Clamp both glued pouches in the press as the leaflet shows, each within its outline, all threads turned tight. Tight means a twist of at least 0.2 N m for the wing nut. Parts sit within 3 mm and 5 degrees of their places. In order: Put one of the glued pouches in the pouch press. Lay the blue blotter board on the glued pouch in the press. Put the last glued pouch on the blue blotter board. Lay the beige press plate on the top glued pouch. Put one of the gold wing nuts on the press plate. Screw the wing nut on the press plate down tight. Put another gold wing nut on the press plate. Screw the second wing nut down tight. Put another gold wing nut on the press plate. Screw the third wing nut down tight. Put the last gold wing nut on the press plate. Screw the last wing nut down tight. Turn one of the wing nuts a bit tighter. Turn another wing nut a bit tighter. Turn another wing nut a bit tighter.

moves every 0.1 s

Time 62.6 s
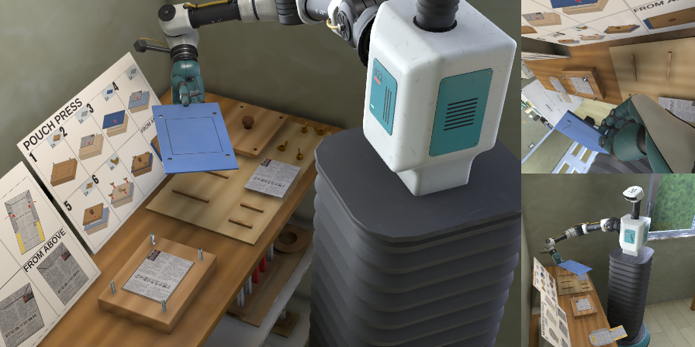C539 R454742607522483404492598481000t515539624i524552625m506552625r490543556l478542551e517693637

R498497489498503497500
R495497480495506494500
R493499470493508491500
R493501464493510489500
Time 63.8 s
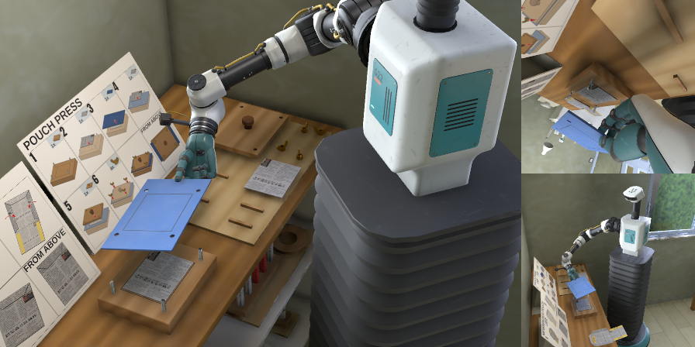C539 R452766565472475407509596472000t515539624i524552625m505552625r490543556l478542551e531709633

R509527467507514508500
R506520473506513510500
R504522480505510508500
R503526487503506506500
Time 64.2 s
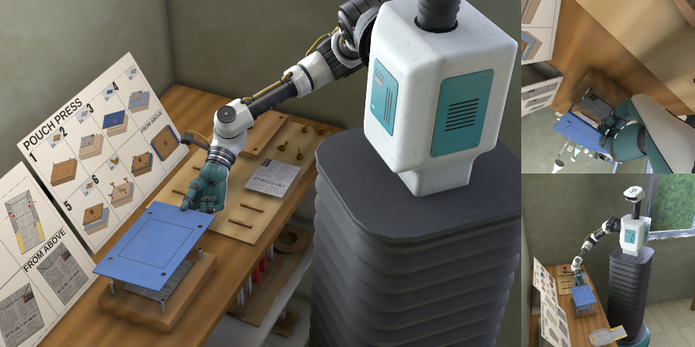C539 R454776556460478411493597479000t515539624i524552625m505552625r490543556l478542551e543721626

R501527493502503503500
R500525497
R500515498500501500500
hold
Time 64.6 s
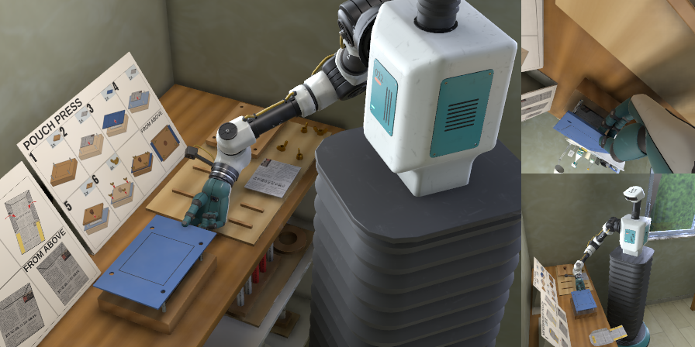C539 R454785554459478412491597480000t515539624i524552625m504552625r490543556l478542551e546729618

R500499499
hold
hold
R499499499502500500500
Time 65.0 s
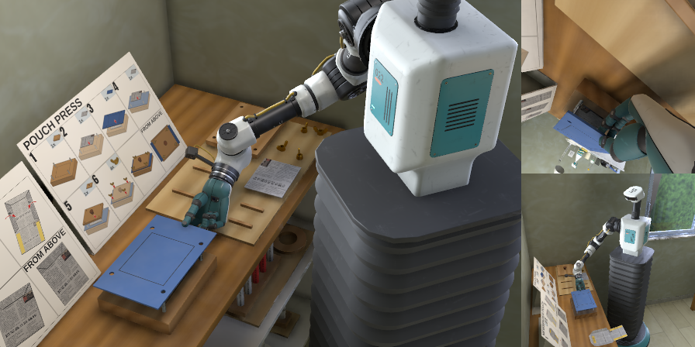C539 R454785555459478412491598480000t515539624i524552625m504552625r490543556l478542551e546729618

R498500499503500499500
R498500499504500499500
R498500499503500499500
R499500499502500499500
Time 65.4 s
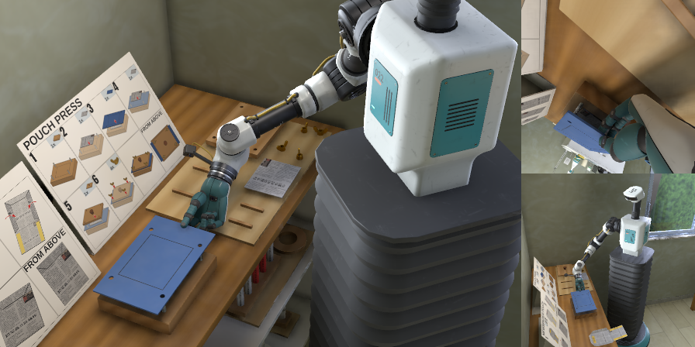C539 R454786555459483411492599485000t515539624i524552625m504552625r490543556l478542551e546730618

hold
R500498498
hold
R500499498
R500501498
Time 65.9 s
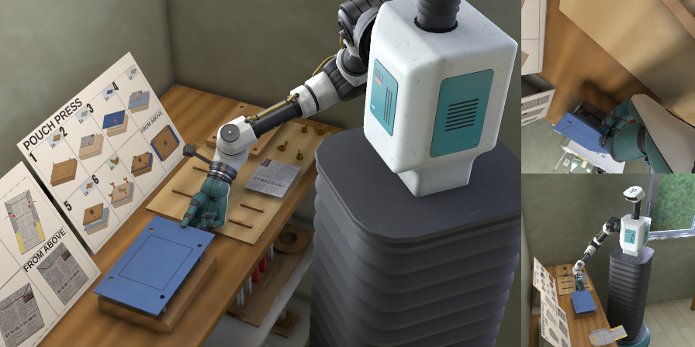C539 R454786555458484410492599486000t515539624i524552625m504552625r490543556l478542551e547730618

R499503498499500501500
R499504498
R500503498t502535480i497487494m501491496
hold
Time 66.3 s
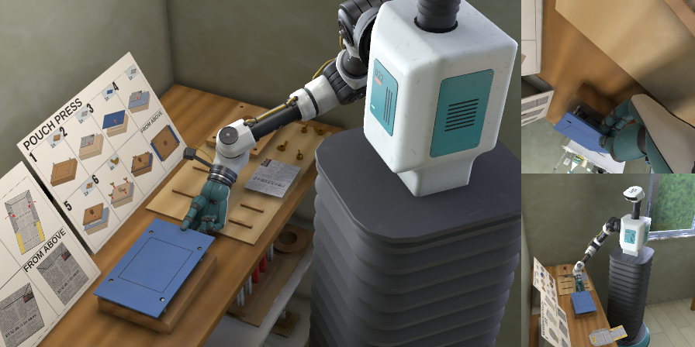C539 R453788554459483411492599485000t515539624i524552625m505553625r490543556l478542551e546731616

hold
Ri496490496m499488495
hold
hold
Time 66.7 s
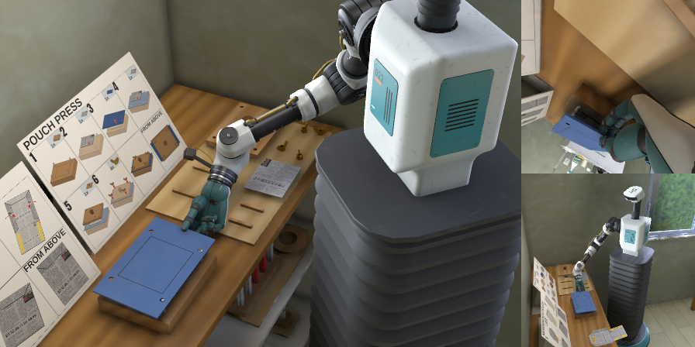C539 R454788554459483411492599485000t514539624i524552625m506553625r490543556l478542551e546731616

Rt503535480i497487494m499488494
R499499498
Ri496488495
R499499499500500500500i496491496m498488494
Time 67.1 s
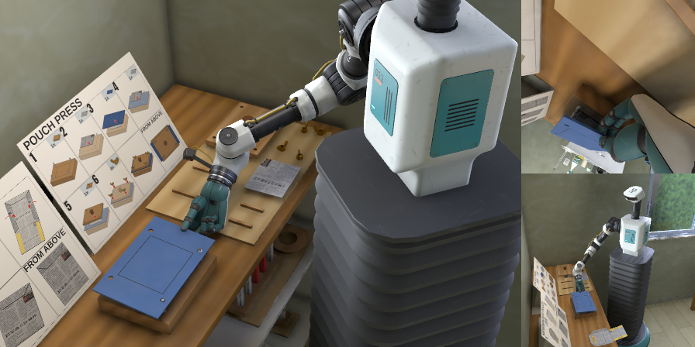C539 R453788554459483411492599485000t515539624i525551625m507553625r490543556l478542551e546731616

hold
Ri496488495
Ri496489495m500489495
R500497498
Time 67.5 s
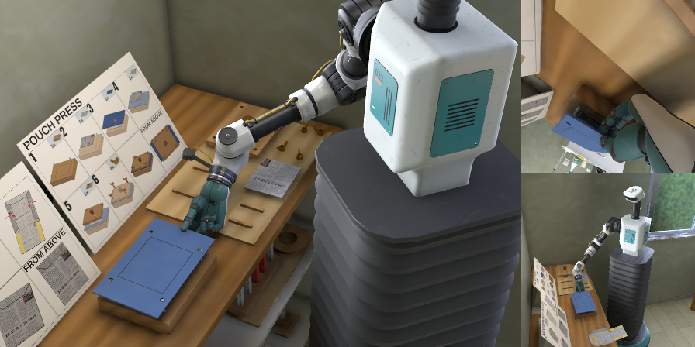C539 R453788555459483410492599485000t514539623i523552625m505553625r490543556l478542551e546731616

R500495498t504535480i497486494
R500493499
R500493499
R500494498i496489495
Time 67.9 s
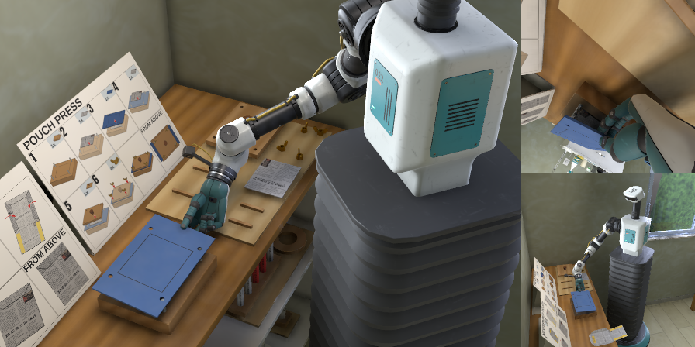C539 R453786554459483410492599485000t514539624i525551625m505553625r490543556l478542551e546730617

hold
hold
hold
R500498499499499497500i497487494
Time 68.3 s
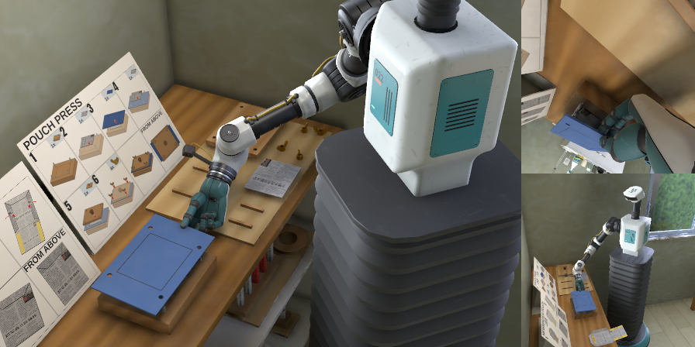C539 R453785554459483410492599485000t514539624i524552625m505553625r490543556l478542551e546730617

R500499499499499494500
R500499499499499494500i496489495
R500499499499499494500i495492496m500488494
hold
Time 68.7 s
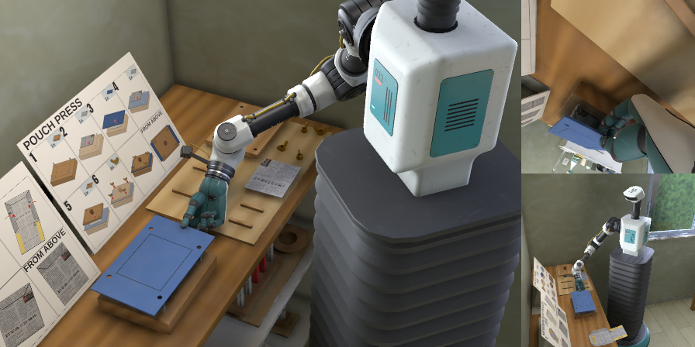C539 R453786554459486410501599484000t514540623i524552625m506553625r490543556l478542551e545730618

Rt505535480i496487494
hold
Ri497485494m498487494
hold
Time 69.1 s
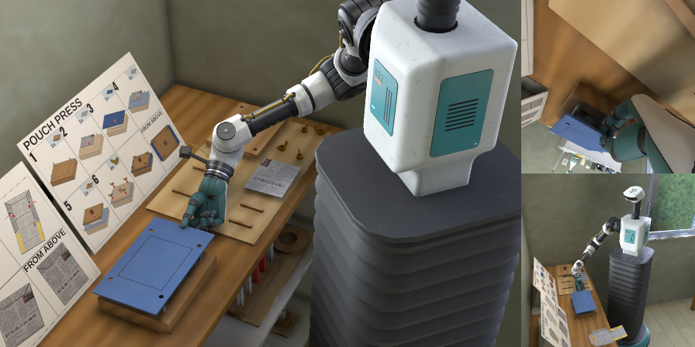C539 R453786555459486410502599484000t514540623i524552625m506553625r490543556l478542551e545730618

Ri496487494
R500499499500499501500i495490496m501489495
R500500499501498502500
R500500499501498502500i496486494
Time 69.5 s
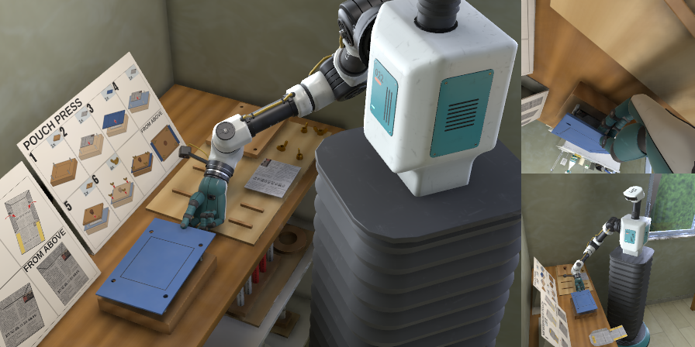C539 R453786555460486409501599485000t514540623i524552626m504553625r490543556l478542551e544730618

R500501499
R500502499
R500502499
R500502499
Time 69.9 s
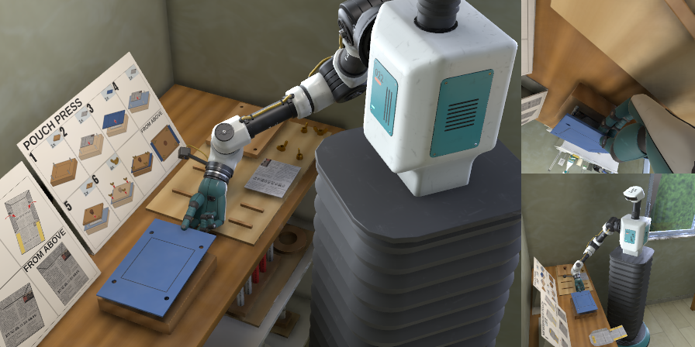C539 R454787555461486409500599485000t514540623i524552625m504553625r490543556l478542551e544730617

hold
hold
hold
R500501498504500498500
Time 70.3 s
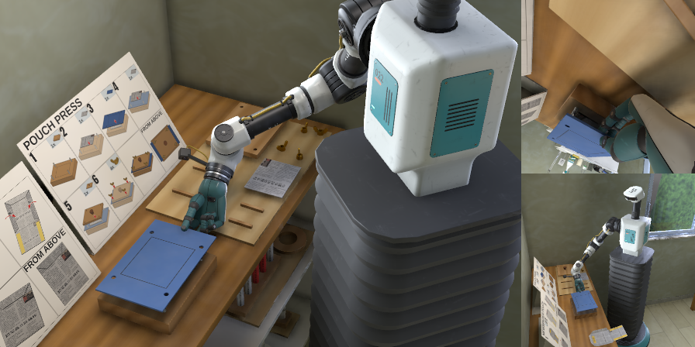C539 R454788555461486409500599485000t514540623i524552625m504553625r490543556l478542551e544731617

R500503498509500496500
R500503498511500495500
R500503499512500494500t506534481i496485493m501487494
R500502498513500494500
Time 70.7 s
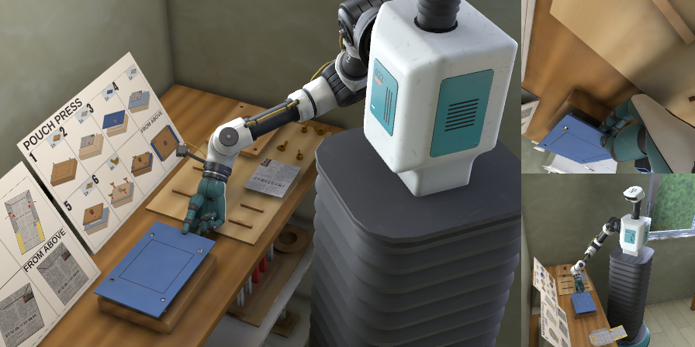C539 R454790555461502408507600500000t514540623i524552626m505554626r490543556l478542551e546732615

R500500498513500494500m500485492
R500500498513500494500
R499500498514500495500m496484491
R499500497514500495500
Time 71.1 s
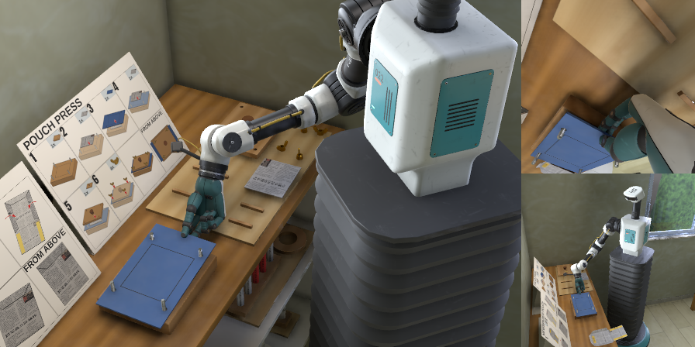C539 R454791555462523411515597519000t515541623i525552626m509554626r490543556l478542551e546735610

R499501498513500494500
R499500498511500495500
R500500498509500496500
R500499498505500498500t505532482i495483492
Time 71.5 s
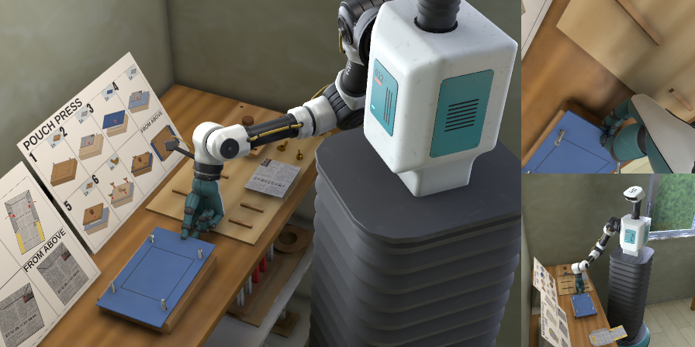C539 R453793555464540416521591535000t515542623i525553626m508554626r490543556l478542551e545740603

R500499499502500499500
hold
hold
Rt503517493i498491497m498491496
R500499499501500500500t501500500i501500500m500499500
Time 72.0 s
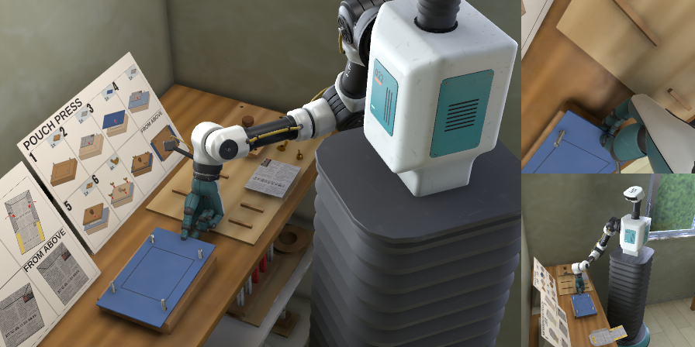C539 R453793555464542417522591536000t515541623i525554626m508555627r490543556l478542551e545740602

Rt500498500i500502500m500502500
Rt500496500i499504500m500504499
Rt499490500i499511499m500512499r500499502l500499501
Rt500487501i499512499m500512498r500497503l501498505
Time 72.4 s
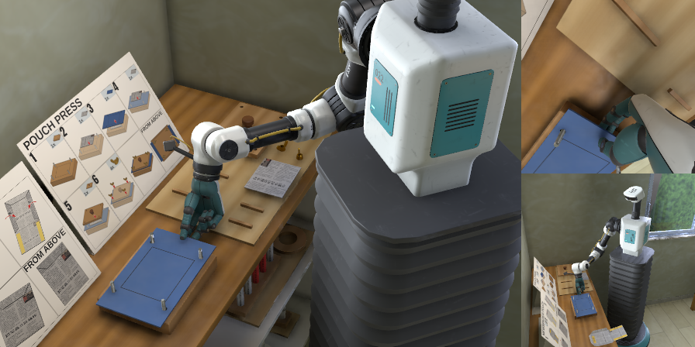C539 R453793555464542417522590537015t515534623i524562626m508564626r490542557l478541551e545740602

Rt500492501i499507499m499506499r500498506l500499504
Ri500501500m498500500r500499504l501498504
Rl501499504
Ri500499500m499498500r500500502l501499504
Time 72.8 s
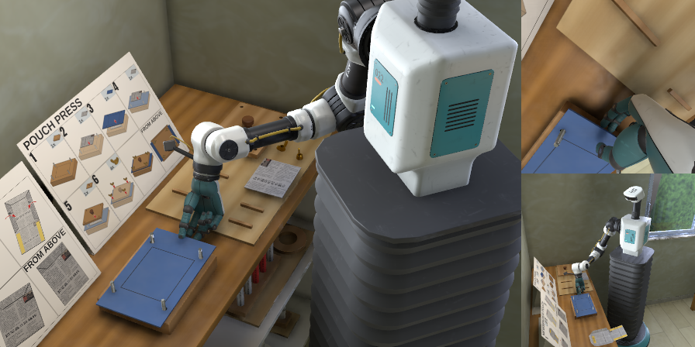C539 R453793555464543417522590537023t515528624i524566625m506566625r490540562l479539557e545740602

R501499501r500500502
R503499506r500500502
R506498511r500500502
R507497515r500500502
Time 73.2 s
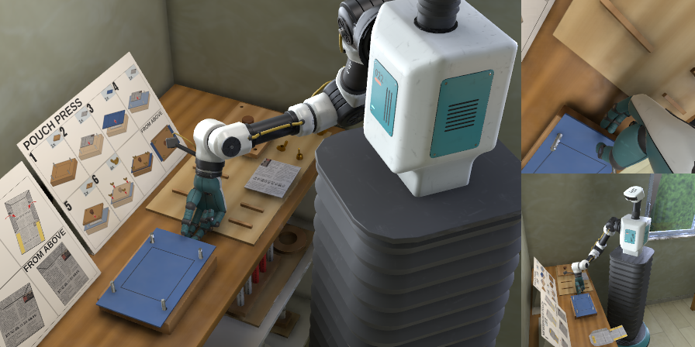C539 R455793558464543417522590537023t515528624i524565625m506565625r490540564l479539559e546738605

R507493514502500499500r500500502
R505486511505500498500
R503477506508500496500
R502470504512500494500
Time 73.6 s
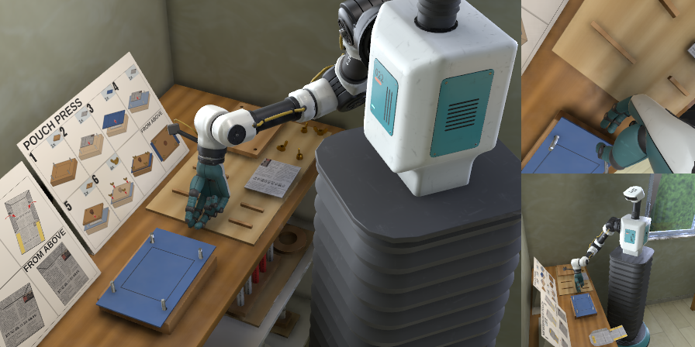C539 R457786563466551421526586544023t515528624i524565625m506565625r490540566l479539559e545733613

R501470502512499494500
R500474501511499495500
R500483500507500497500
R500492499
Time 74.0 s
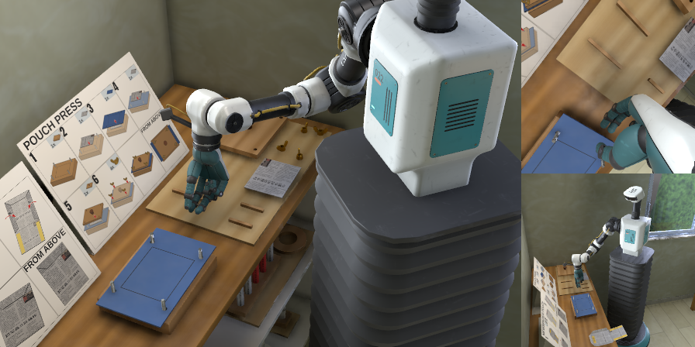C539 R458778564469563429530578555023t515528624i524565625m506565625r490540566l479539559e541734612

R500497499501500500500
R500499499
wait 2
R500499499
hold
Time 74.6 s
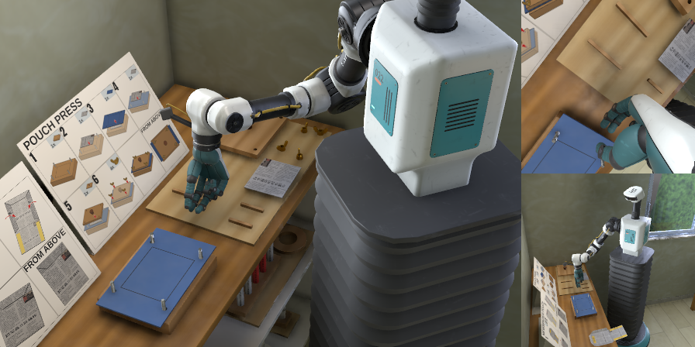C539 R458778564469563429530577556023t515528624i524565625m506565625r490540566l479539559e541734612

Rt500493502i501510501m500504501r500500501
Rt498472502i500528499m500516501r499501514l500499504
Rt498455495i499546492m499540496r497525542l499507529
Rt500448482i498548484m498553486r496565544l494540545
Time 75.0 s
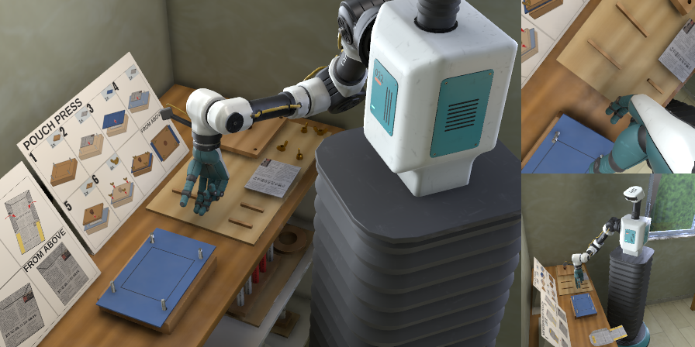C539 R458778564469563429530578555092t513492624i524604622m506595625r488551599l478539580e541734612

Rt500463481i497532486m498545482r498587519l488578524
Rt500481487i498518488l492574496
Rt501494495m499510494l496542482
Rt501498497r501508495l501515487
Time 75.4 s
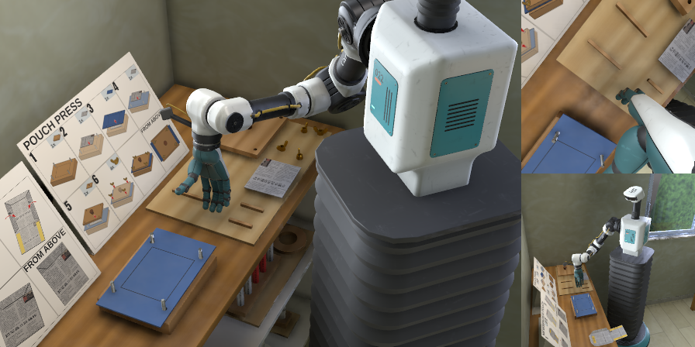C539 R458778564469563429530577555096t514464608i521629607m504630609r487629606l469621589e541734612

Rl500506493 B500501499
B497507495
B492519488
B487530481
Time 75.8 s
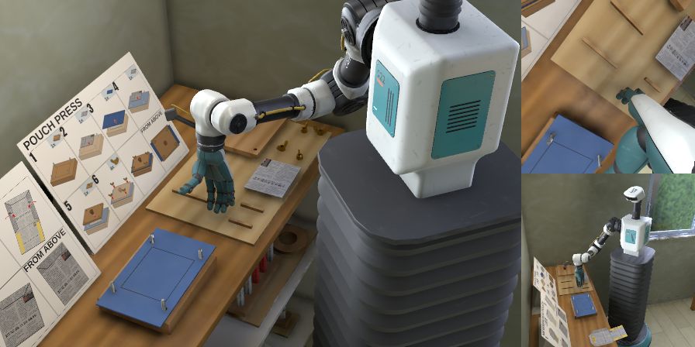C539 R461778564468563429532577555096t515464606i521630607m504630609r488631604l469624585e545734609

B485537477
B485536477
B487530480
B492519488
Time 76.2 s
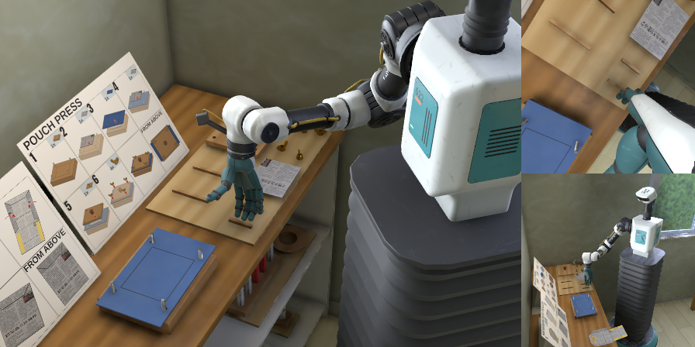C539 R476777556463563432534577553096t515464606i521630607m504630609r488631604l469624585e561734598

B496509494
B495511492
B489521485
B484531479
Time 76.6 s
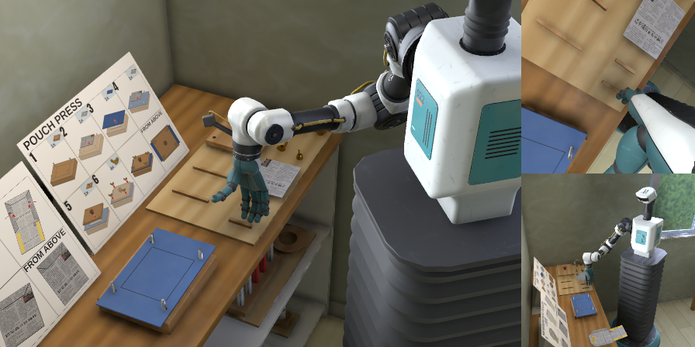C539 R480779557462563433537577551096t515464606i521630607m504630609r488631604l469624585e568734594

B481535476
B482534477
B486526482
B493514491
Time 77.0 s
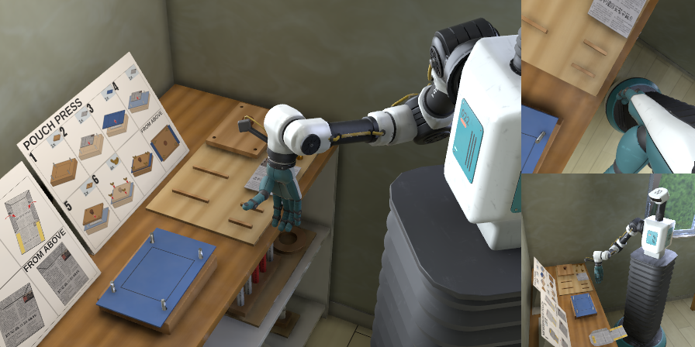C539 R495777548457563436539578550096t515464606i521630607m504630609r488631604l469624585e583734582

B496508494
B492512491
B485522483
B480531478
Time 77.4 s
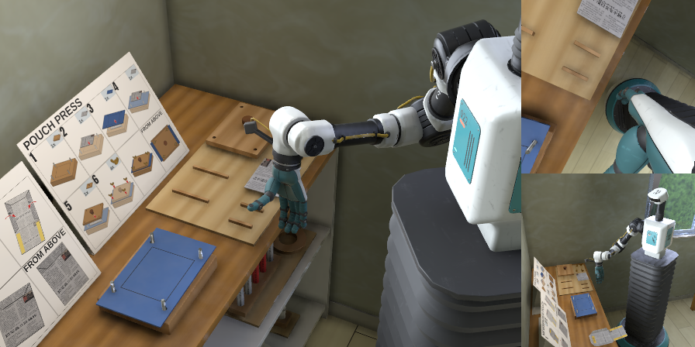C539 R500779549455563437542577547096t515464606i521630607m504630609r488631604l469624585e591734578

B478534477
B480530479
B486521485
B494509493
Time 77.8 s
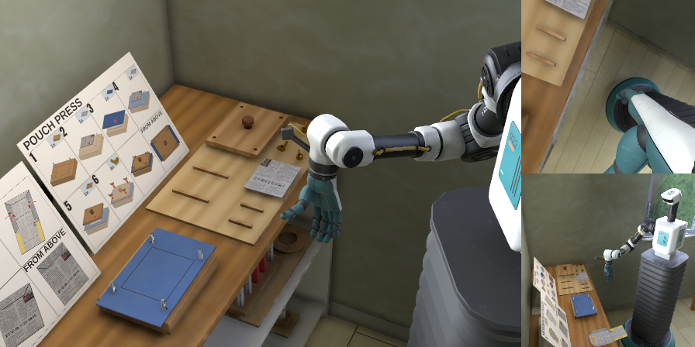C539 R515777541451563440543577546096t515464606i521630607m504630609r488631604l469624585e606734566

hold
hold
hold
hold
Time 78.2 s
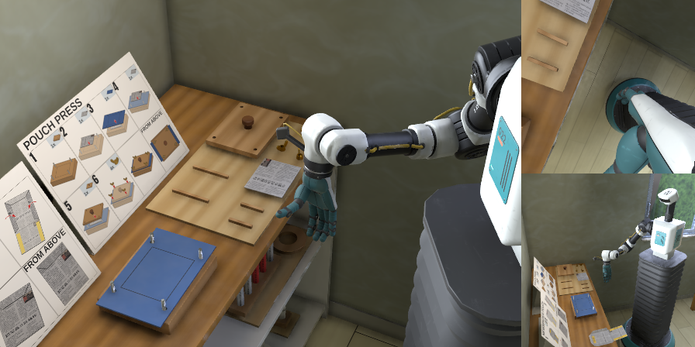C539 R513778544452563439544578545096t515464606i521630607m504630609r488631604l469624585e606734567

hold
hold
hold
hold
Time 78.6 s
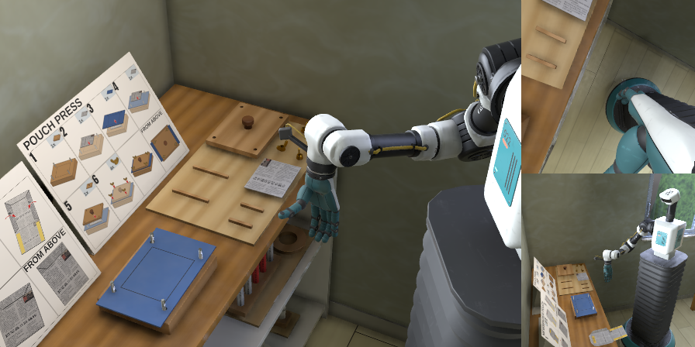C539 R514778542451563439544578546096t515464606i521630607m504630609r488631604l469624585e606734566

R498499506503497501500t500504504i500494505m500493505r500494505l502494506
R497498511507494502500t500512510i500488510m500487510r500488510l502489511
R496497516510490503500m500488509r500488510l502488511
R496497519511488503500t500509507i500489509m500488509r500488509l500495505
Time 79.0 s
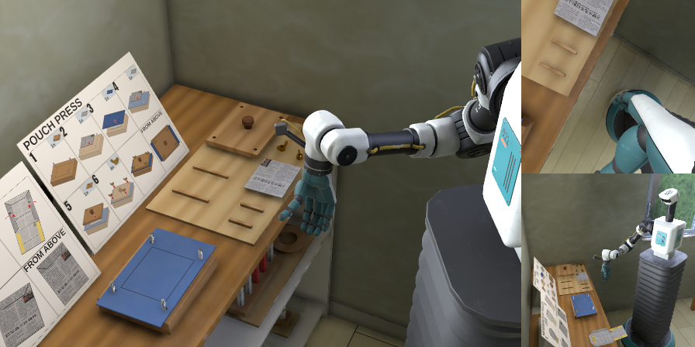C539 R512777548456568441536574558096t515474615i521619616m504618618r488619614l472610599e606733567

R496497522513487503500t500506503i500496503m500495503r500494504l500498501
R496497523513487503500t500504503i500494504m500495503r500495503
R496497522513487503500t500504502m500498501
R496497520513487503500
